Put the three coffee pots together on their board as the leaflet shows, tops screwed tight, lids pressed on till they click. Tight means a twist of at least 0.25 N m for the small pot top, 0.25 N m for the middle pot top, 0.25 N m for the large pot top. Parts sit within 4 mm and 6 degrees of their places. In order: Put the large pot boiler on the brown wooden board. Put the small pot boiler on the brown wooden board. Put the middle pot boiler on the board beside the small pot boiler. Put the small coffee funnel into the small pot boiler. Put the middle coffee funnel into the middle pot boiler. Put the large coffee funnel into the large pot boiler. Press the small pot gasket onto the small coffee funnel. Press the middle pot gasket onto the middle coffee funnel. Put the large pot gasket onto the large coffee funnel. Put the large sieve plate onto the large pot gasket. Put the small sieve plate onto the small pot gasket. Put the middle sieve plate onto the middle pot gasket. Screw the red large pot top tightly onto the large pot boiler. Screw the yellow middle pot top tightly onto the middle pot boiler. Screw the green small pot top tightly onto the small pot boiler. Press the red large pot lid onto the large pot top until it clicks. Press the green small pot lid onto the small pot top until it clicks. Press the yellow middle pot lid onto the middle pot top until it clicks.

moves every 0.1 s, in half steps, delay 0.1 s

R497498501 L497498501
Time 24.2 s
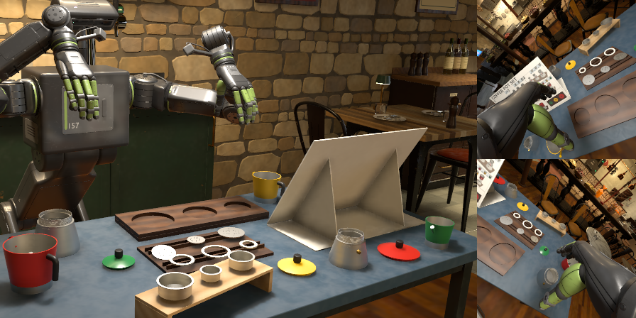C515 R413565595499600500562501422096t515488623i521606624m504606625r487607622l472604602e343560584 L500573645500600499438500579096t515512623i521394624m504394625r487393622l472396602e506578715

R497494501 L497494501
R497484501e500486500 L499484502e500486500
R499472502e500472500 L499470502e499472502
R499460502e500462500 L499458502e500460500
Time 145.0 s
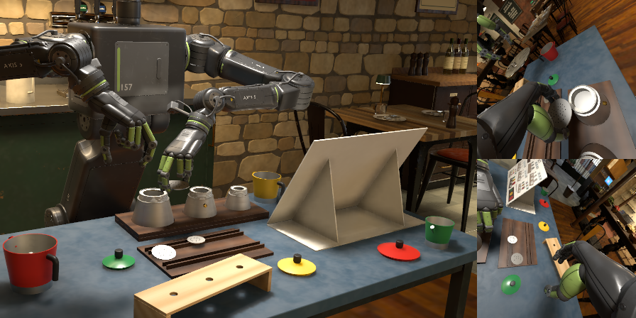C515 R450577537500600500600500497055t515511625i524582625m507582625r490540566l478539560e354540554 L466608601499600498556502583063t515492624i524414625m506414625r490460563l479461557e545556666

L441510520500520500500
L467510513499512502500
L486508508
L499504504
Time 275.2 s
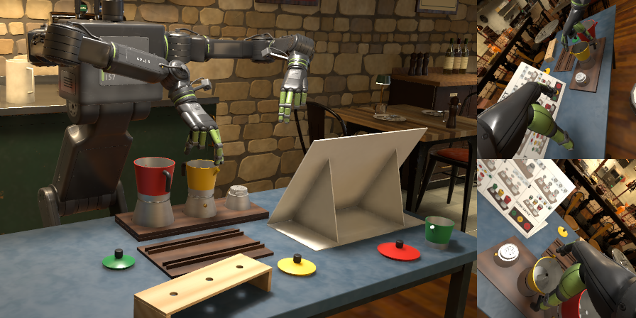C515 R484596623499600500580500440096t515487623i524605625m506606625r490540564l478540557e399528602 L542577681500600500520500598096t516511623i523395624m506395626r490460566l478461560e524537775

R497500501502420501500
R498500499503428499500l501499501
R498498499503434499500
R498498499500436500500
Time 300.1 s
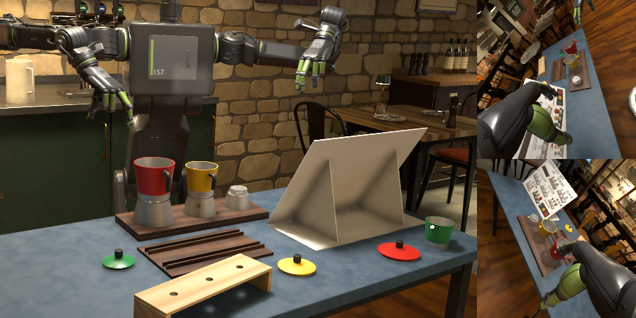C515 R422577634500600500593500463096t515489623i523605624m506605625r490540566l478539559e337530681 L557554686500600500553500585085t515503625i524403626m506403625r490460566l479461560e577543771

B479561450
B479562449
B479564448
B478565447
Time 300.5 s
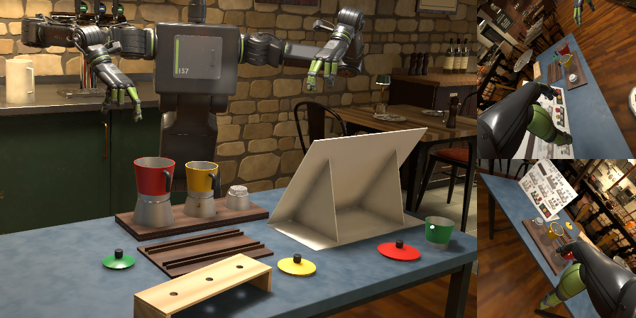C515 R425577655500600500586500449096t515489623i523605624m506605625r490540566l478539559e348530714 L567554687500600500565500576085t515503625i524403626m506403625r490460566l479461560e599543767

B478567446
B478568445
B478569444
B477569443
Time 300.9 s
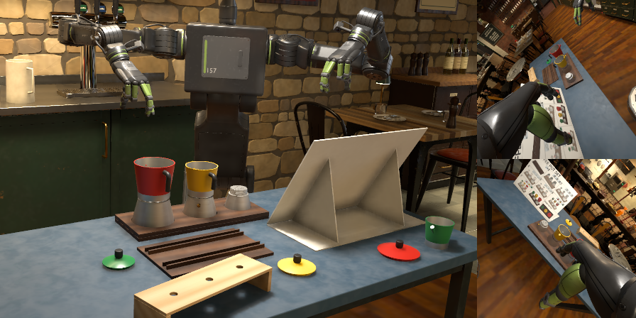C515 R434577681500600500575500434096t515489623i523605624m506605625r490540566l478539559e372530757 L579554685500600500578500563085t515503625i524403626m506403625r490460566l479461560e628543756

B477569443
B477570443
B477570443
B477570443
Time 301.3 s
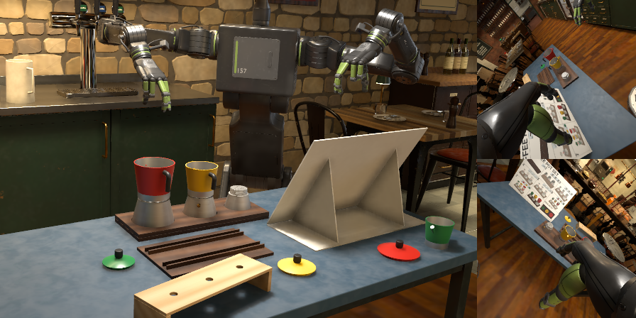C515 R446577702500600500562500422096t515489623i523605624m506605625r490540566l478539559e399530788 L590554681500600500588500548085t515503625i524403626m506403625r490460566l479461560e651543743

B477570444
B477569444
B477568444
B478567445
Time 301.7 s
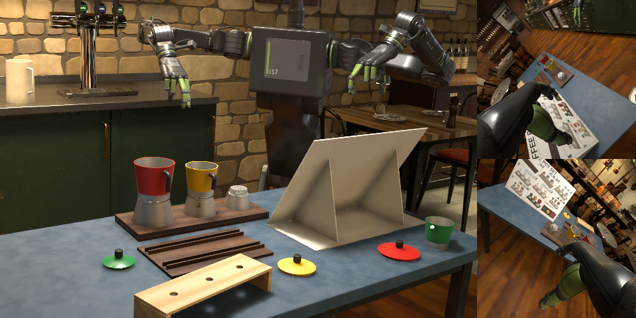C515 R460577719500600500550500413096t515489623i523605624m506605625r490540566l478539559e422530808 L599554676500600500594500534085t515503625i524403626m506403625r490460566l479461560e666543730

B478567446
B478565447
B479564448
B480562449
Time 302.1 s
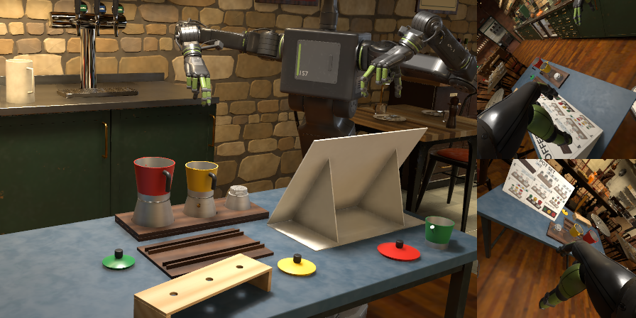C515 R477577734500600500535500406096t515489623i523605624m506605625r490540566l478539559e454530829 L607554669500600500598500518085t515503625i524403626m506403625r490460566l479461560e682543712

B480560451
B480558453
B480556454
B481554455
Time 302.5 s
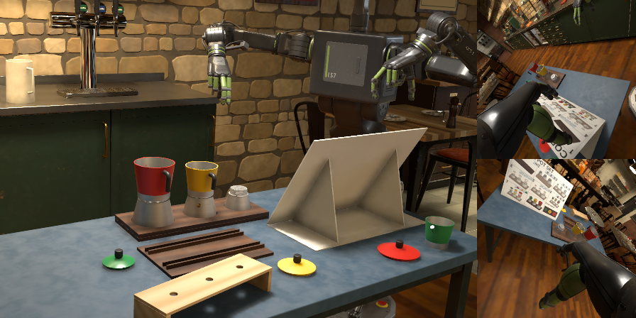C515 R497577747500600500519500402096t515489623i523605624m506605625r490540566l478539559e494530845 L614555661500600500600500502085t515503625i524403626m506403625r490460566l479461560e697543688

B482552458
B483549460
B484546462
B485544464
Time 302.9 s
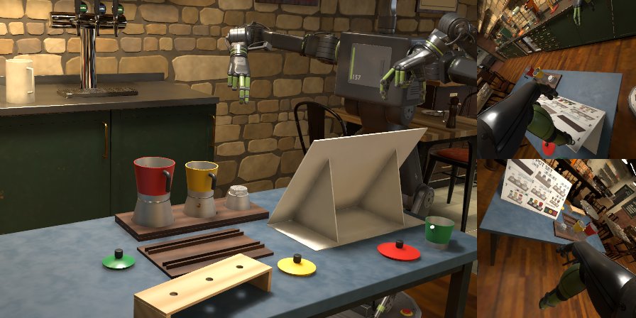C515 R511577754500600500508500400096t515489623i523605624m506605625r490540566l478539559e516530851 L619555655500600500600500491085t515503625i524403626m506403625r490460566l479461560e703543675

B486541467
B487537470
B488534472
B489531475
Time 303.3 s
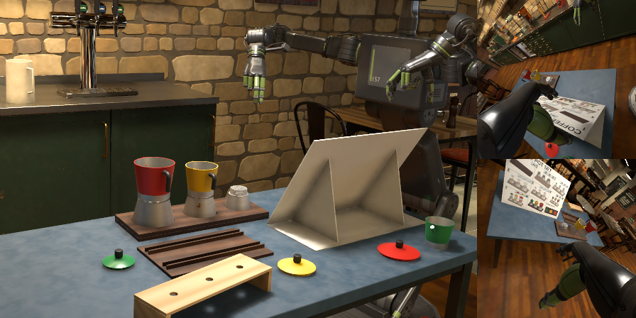C515 R526577758500600500497500400096t515489623i523605624m506605625r490540566l478539559e545530855 L622555649500600500598500480085t515503625i524403626m506403625r490460566l479461560e708543657

B490528477
B491524480
B492520483
B494517486
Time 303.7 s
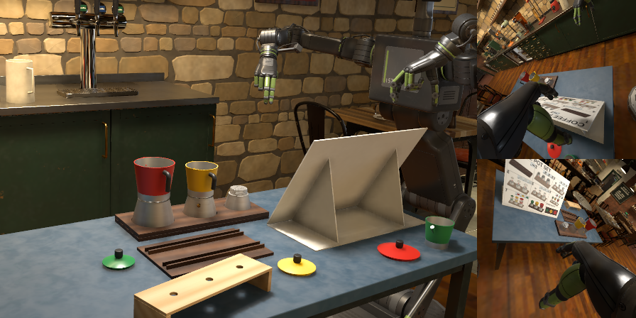C515 R534577760500600500490500400096t515489623i523605624m506605625r490540566l478539559e559530856 L623555645500600500596500474085t515503625i524403626m506403625r490460566l479461560e710543648

B495514489
B496510491
B497506494
hold
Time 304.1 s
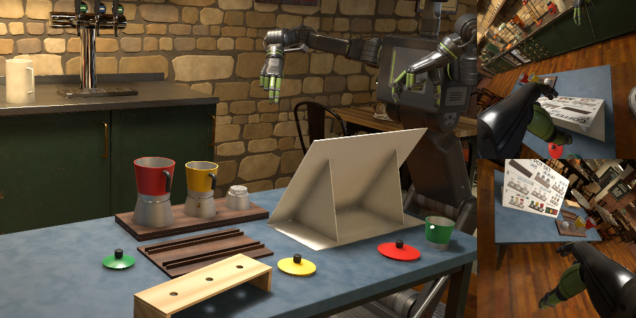C515 R538577761500600500488500401096t515489623i523605624m506605625r490540566l478539559e565530856 L624555644500600500596500471085t515503625i524403626m506403625r490460566l479461560e711543645

hold
hold
hold
hold
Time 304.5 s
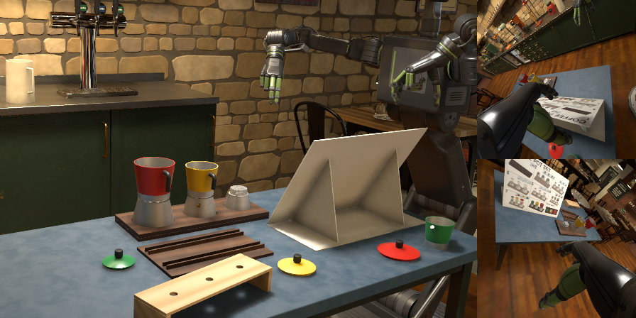C515 R538577762500600500488500401096t515489623i523605624m506605625r490540566l478539559e566530856 L623554644500600500596500471085t515503625i524403626m506403625r490460566l479461560e711543644

hold
L507498488
L509498471
L515498446
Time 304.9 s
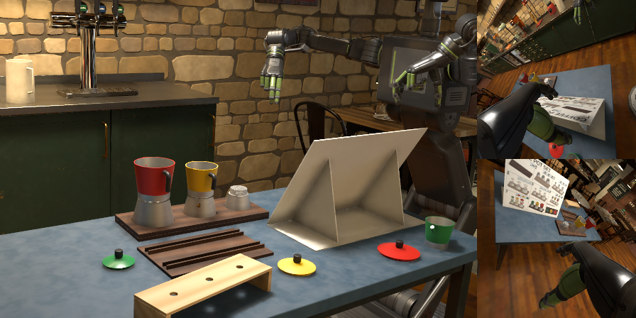C515 R538577762500600500488500401096t515489623i523605624m506605625r490540566l478539559e566530856 L624554641500600500596500471085t515503625i524403626m506403625r490460566l479461560e711543644

L522500423
L528510408
L528528408
L524556421
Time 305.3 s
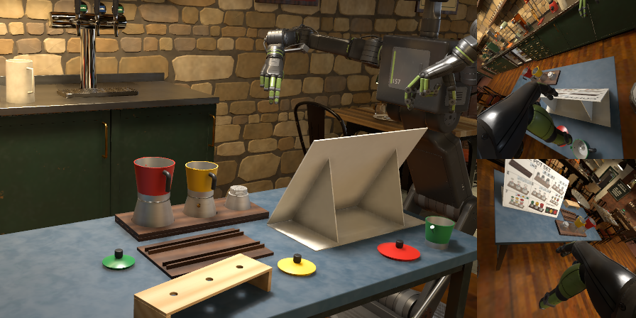C515 R538577761500600500488500401096t515489623i523605624m506605625r490540566l478539559e566530856 L629558622500600500596501471085t515503625i524403626m506403625r490460566l479461560e710543644

L519582441
L514600454
L510612463
L511618468
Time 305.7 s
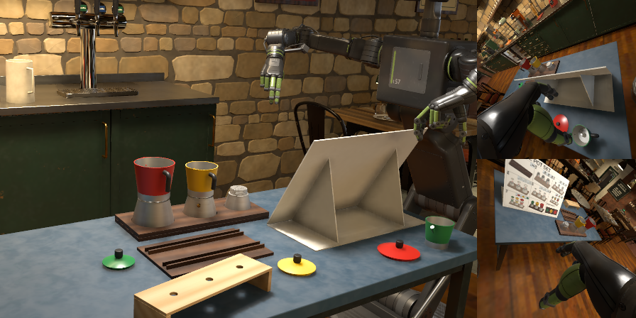C515 R538577761500600500488500401096t515489623i523605624m506605625r490540566l478539559e566530856 L633579610500600500596500471085t515503625i524403626m506403625r490460566l479461560e711548645

L511618468e495526502
L509614467
L510608469499500502500
L507594477
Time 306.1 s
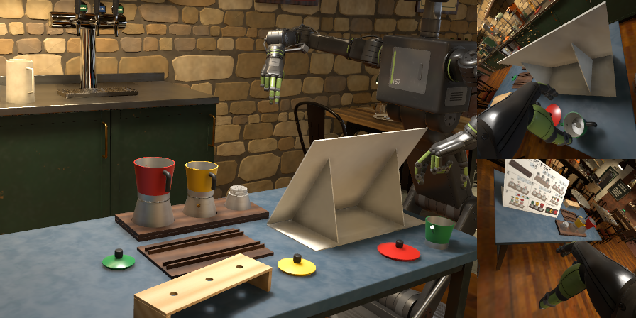C515 R538577761500600500488500401096t515489623i523605624m506605625r490540566l478539559e566530856 L634602603500600500596500471085t515503625i524403626m506403625r490460566l479461560e710553646

L507574483
L503544493
L501520498
L501506503
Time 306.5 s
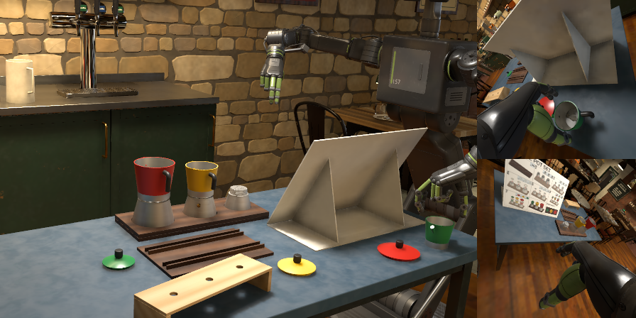C515 R538577761500600500488500401096t515489623i523605624m506605625r490540566l478539559e566530856 L635617600499600500596501471085t515503625i524403626m506403625r490460566l479461560e705560646

hold
hold
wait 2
L501500503
L503504503
